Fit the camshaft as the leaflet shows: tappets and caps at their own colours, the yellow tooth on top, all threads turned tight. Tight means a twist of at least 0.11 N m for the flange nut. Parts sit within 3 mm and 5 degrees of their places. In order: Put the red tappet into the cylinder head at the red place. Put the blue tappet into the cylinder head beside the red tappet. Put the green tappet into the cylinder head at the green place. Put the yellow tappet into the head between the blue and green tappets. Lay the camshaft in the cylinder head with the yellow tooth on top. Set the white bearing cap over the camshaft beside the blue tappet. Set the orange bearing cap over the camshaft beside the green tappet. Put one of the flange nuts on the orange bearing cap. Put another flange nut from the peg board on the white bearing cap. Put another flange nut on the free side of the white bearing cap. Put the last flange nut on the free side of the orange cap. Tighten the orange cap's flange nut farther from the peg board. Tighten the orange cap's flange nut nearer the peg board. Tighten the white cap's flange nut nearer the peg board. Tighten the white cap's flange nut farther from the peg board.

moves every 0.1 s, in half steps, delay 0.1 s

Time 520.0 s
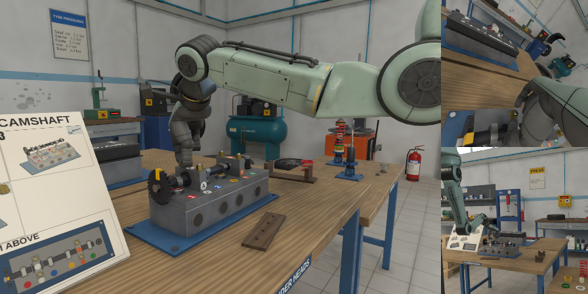C510 R478542408500600500473500596017t521531629i523581630m508552587r487548578e566499340

R501484498
R501466498
R505450496504500508500m500500501
R510442492511500517500
R522444485515500522500
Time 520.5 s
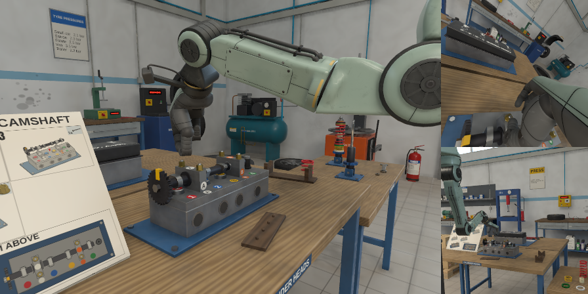C510 R479532407494600504473494596016t522531628i523581630m508552589r487549579e569500338

R530450479518500527500
R535454475520500528500
R536456474518500527500
R531460478516500523500
R523466484512500515500
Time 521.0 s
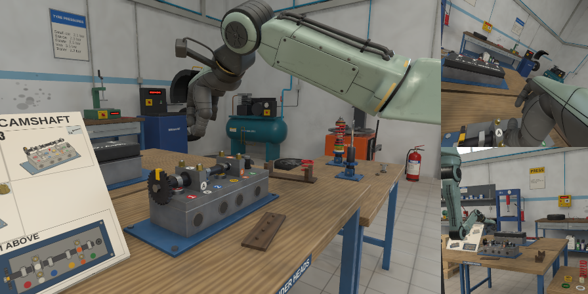C510 R487519402471593521477472593016t522531628i523581630m508552590r487549579e588504328

R514476490506500509500
R506486494504500505500
R504494498
R500498500500500500500
R500500500
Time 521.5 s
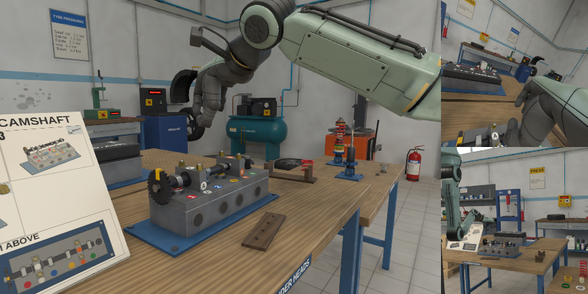C510 R488515400467591524478467592016t522531628i523581630m508552590r487549579e592504326

hold
hold
hold
hold
hold
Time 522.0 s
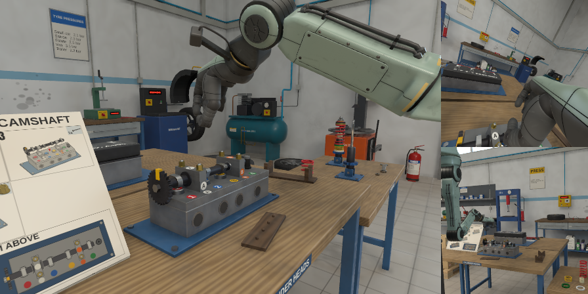C510 R489515400467591524478467592016t522531628i523581630m508552590r487549579e592504326

hold
hold
hold
hold
hold
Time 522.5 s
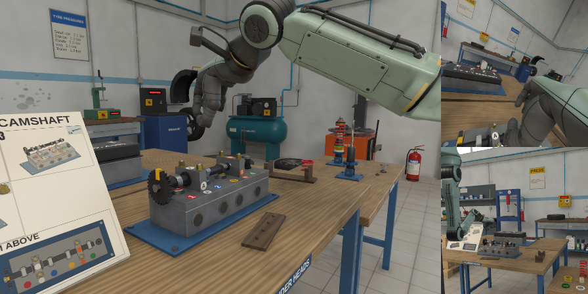C510 R489515400467591524478467592016t522531628i523581630m508552590r487549579e592504326

done
